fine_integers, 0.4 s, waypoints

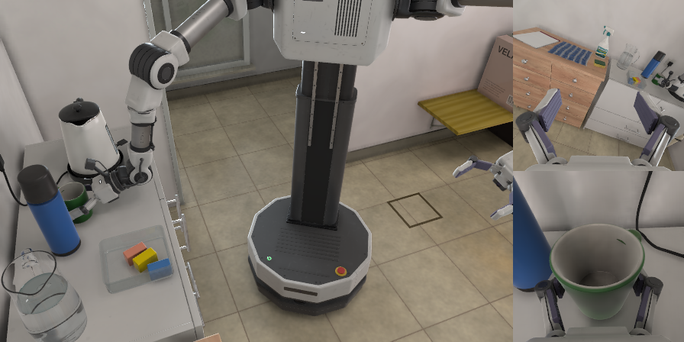R 580 -654 46, 53 -79 -31, -83 -56 0, 75. L 600 344 309, 64 -76 -15, -70 -65 30, 96. Camera 1286 64 883, -74 -18 -64, -23 97 -1
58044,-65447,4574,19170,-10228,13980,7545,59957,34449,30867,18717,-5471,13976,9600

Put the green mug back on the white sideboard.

58068,-65383,4568,19195,-10231,13955,9559,59937,34473,30866,18708,-5474,13989,9600
